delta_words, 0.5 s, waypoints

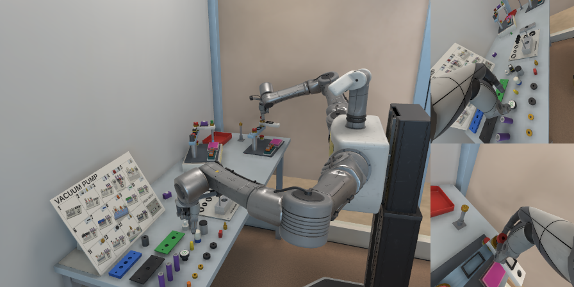R 259 636 2014, -1 100 3, 10 -3 99, 10, tips 17 32 122, 18 69 122, 7 48 68, -12 46 60. L -110 651 944, 0 100 0, 31 0 -95, 18, tips 15 -27 134, 17 -75 135, 7 -47 80, -11 -44 71. Base. Camera 1583, -2 36 93, 100 5 0

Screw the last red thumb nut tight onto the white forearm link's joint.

R down 6 tipnear 1 cw 62 tipleft 1 close 10t500508499i501493498m500500500r500500500 L left 1 tipleft 1 open 1t500500500i500500501m500500500r500500500 B500500500
